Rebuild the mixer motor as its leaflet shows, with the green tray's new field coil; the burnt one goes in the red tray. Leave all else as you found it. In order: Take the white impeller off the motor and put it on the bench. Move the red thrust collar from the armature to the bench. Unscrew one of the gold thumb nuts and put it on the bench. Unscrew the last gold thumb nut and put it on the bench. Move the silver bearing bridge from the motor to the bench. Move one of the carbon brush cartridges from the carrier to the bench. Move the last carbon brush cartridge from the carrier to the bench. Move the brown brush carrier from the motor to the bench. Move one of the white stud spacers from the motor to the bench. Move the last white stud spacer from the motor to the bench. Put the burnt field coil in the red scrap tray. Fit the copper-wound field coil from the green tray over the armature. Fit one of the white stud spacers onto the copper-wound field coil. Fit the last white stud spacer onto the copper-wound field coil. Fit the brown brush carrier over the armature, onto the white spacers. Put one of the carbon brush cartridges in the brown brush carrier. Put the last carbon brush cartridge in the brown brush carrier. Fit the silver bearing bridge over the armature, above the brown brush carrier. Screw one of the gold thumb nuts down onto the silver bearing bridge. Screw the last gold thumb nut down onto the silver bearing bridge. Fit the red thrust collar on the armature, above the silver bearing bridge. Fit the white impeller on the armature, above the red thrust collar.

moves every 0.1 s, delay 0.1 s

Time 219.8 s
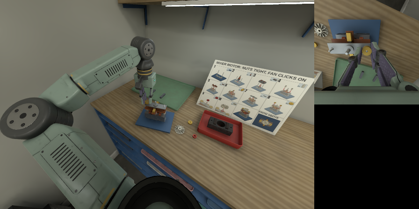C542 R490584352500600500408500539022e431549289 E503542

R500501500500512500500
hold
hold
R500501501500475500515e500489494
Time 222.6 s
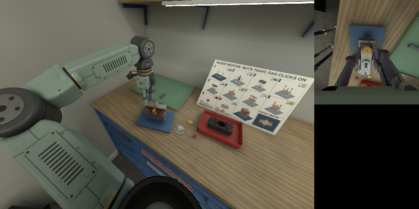C542 R489584352500600500514500599031e432539284 E503542

R501499500500443500500e502491496
R500499499500464500500e499503501
hold
R500501500500498500500
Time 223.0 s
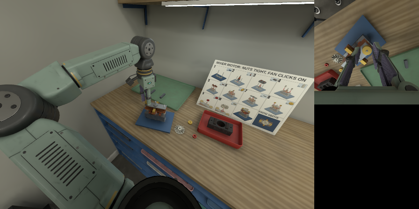C542 R490584352500600500451500587031e433537283 E503542

hold
hold
R500500500500502500482
R500500500500507500500
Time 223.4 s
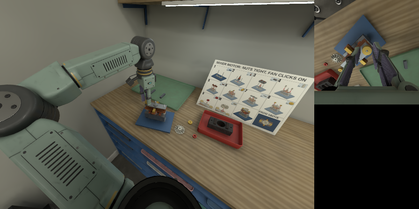C542 R490584352500600500451500587031e433537283 E503542

R500500500500526500500
R500500500500546500500
R500500500500556500500
R500500500500559500500e496525512
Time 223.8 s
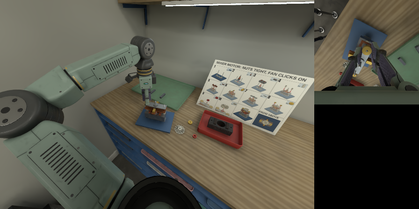C542 R490584352500600500496500600023e432541285 E503542

R500500500500560500500e498514507
R500500500500561500500e499507503
R500500500500561500500e500500500
R500500500500561500500e500502501
